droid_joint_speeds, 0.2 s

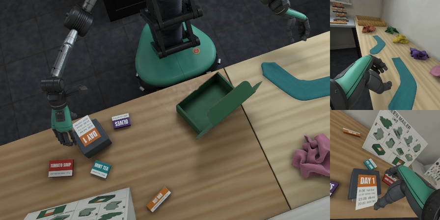R joints 54 52 -7 56 46 -72 -7, 589 -605 947, 0 2 -100, 96 -28 0, 96, tips 15 -10 124, 21 103 125, 4 103 125, -13 104 121, -27 101 104. L joints 18 51 -11 121 5 -87 123, 548 381 950, 70 -10 -71, -13 -99 1, 36, tips 15 -21 124, 21 -72 125, 4 -72 125, -12 -73 121, -27 -75 109. Torso joints 243. Base. Camera 1093 -338 2180, -34 7 -94, 34 94 -5

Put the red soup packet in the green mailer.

[0.16, -0.07, -0.06, -0.27, -0.03, 0.07, -0.13, 0.00, 0.000, 0.000, 0.000, 0.000, 0.000, 0.000, 0.000, 0.000, 0.000, 0.000, 0.000, 0.000, 0.000, 0.000, 0.000, 0.13, -0.06, -0.12, -0.06, -0.05, -0.05, -0.03, 0.62, 0.000, 0.000, 0.000, 0.000, 0.000, 0.000, 0.000, 0.000, 0.000, 0.000, 0.000, 0.000, 0.000, 0.000, 0.000, 0.000, 0.046, -0.056, 0.00]
